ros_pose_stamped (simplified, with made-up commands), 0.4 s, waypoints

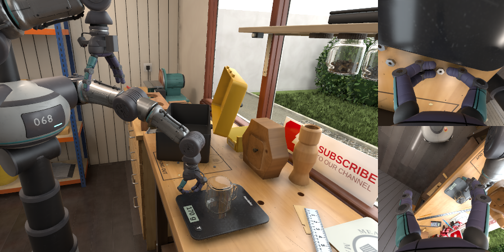R 324 23 357, 0 0 -100, 0 100 0, 83, tips 0 -50 96, 8 49 97, -8 49 97. L 463 195 -2, 0 0 -100, -53 -85 0, 13, tips 0 13 84, 8 -12 84, -8 -11 85. Camera 722 -346 462, -42 83 -37, 89 46 3
right_pose: {position: {x: 0.3243, y: 0.0227, z: 0.3573}, orientation: {x: 0.001, y: -1.000, z: 0.000, w: 0.000}}
right_gripper: {position: 0.0832}
right_thumb: {thumb_x: 0.0000, thumb_y: -0.0498, thumb_z: 0.0961}
right_index: {index_x: 0.0076, index_y: 0.0490, index_z: 0.0969}
right_middle: {middle_x: -0.0076, middle_y: 0.0490, middle_z: 0.0969}
left_pose: {position: {x: 0.4628, y: 0.1949, z: -0.0021}, orientation: {x: -0.961, y: 0.278, z: 0.000, w: 0.001}}
left_gripper: {position: 0.0130}
left_thumb: {thumb_x: 0.0000, thumb_y: 0.0128, thumb_z: 0.0838}
left_index: {index_x: 0.0076, index_y: -0.0117, index_z: 0.0844}
left_middle: {middle_x: -0.0076, middle_y: -0.0114, middle_z: 0.0846}

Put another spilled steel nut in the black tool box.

right_pose: {position: {x: 0.3245, y: 0.0228, z: 0.3573}, orientation: {x: 0.001, y: -1.000, z: 0.000, w: 0.000}}
left_pose: {position: {x: 0.4629, y: 0.1950, z: -0.0030}, orientation: {x: -0.961, y: 0.278, z: 0.000, w: 0.000}}
left_gripper: {position: 0.0062}
left_thumb: {thumb_x: 0.0000, thumb_y: 0.0100, thumb_z: 0.0837}
left_index: {index_x: 0.0076, index_y: -0.0096, index_z: 0.0844}
left_middle: {middle_x: -0.0076, middle_y: -0.0091, middle_z: 0.0845}
